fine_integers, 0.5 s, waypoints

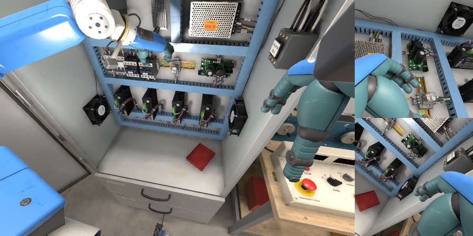R 292 -92 1336, 0 0 -100, 100 0 0, 96, tips 15 -12 123, 21 106 124, 4 106 125. L 582 202 1293, 58 16 -80, -42 90 -13, 52, tips 15 -13 125, 21 -80 125, 4 -81 125. Base. Camera 132 20 1493, 69 17 -70, 24 -97 0
29239,-9170,133625,-22199,-22190,22,9600,1500,-1203,12307,2122,10563,12425,403,10632,12533,58178,20151,129288,-5990,24262,212,5227,1536,-1320,12463,2100,-8034,12544,416,-8061,12543,0,0,0

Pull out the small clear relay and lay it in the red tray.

29217,-9162,133630,-22192,-22186,37,9600,1500,-1198,12309,2123,10560,12426,403,10630,12534,66021,17176,124207,-585,23066,180,5237,1554,-1377,12440,2105,-8054,12546,420,-8043,12611,-10,-18,0
